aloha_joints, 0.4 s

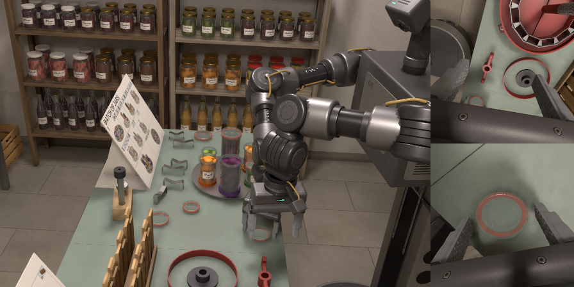R joints 88 -12 -118 82 -63 2 -57, 449 57 20, 0 0 -100, 89 -46 0, 84. L joints 131 45 -128 103 -78 25 50, 503 390 299, 0 0 -100, 100 -1 0, 87. Torso joints 733. Base. Camera 741 1193 993, -11 -86 -50, -99 10 4
[2.285, 0.793, -2.230, 1.794, -1.357, 0.445, 0.873, 0.79, 1.535, -0.216, -2.051, 1.434, -1.097, 0.028, -0.998, 0.77, 0.733, 0.000, 0.000, 0.000]

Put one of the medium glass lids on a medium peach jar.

[2.285, 0.793, -2.231, 1.794, -1.357, 0.445, 0.873, 0.79, 1.533, -0.221, -2.055, 1.435, -1.101, 0.021, -0.993, 0.40, 0.733, 0.000, 0.000, 0.000]
